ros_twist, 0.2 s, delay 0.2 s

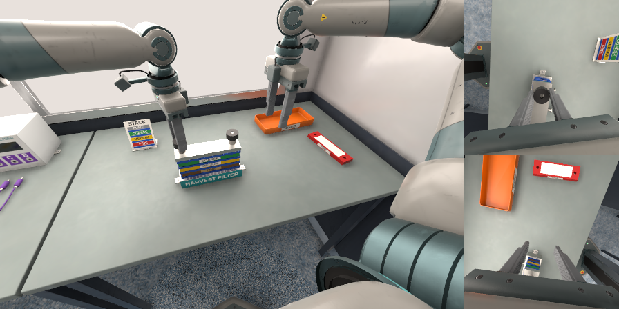R 516 -385 210, 0 0 -100, -100 6 0, 66. L 576 -83 170, 0 0 -100, 100 10 0, 39. Base. Head -26 43. Camera 129 -39 518, 65 -32 -69, -44 -90 0

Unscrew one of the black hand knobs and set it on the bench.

right_twist: {linear: {x: 0.000, y: 0.000, z: 0.000}, angular: {x: 0.00, y: 0.00, z: 0.00}}
right_gripper: {position: 0.066}
left_twist: {linear: {x: -0.002, y: 0.001, z: 0.000}, angular: {x: -0.01, y: -0.03, z: 2.23}}
left_gripper: {position: 0.029}
cmd_vel: {linear: {x: 0.000, y: 0.000}, angular: {z: 0.00}}
head: {pan: 0.00, tilt: 0.00}
